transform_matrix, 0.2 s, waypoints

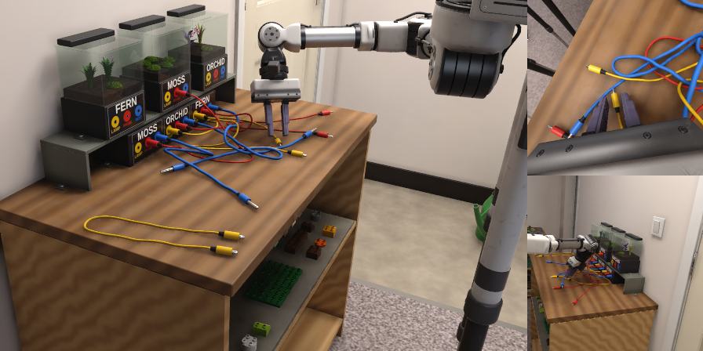R 632 -125 33, -30 40 -86, 81 59 -1, 24. Camera 166 1032 525, 35 -83 -44, -91 -42 5
matrix: -0.509 0.806 -0.302 0.632 0.699 0.592 0.401 -0.125 0.502 -0.008 -0.865 0.033; gripper: 0.024

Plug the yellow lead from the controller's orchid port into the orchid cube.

matrix: -0.510 0.806 -0.302 0.632 0.697 0.592 0.403 -0.125 0.504 -0.005 -0.864 0.019
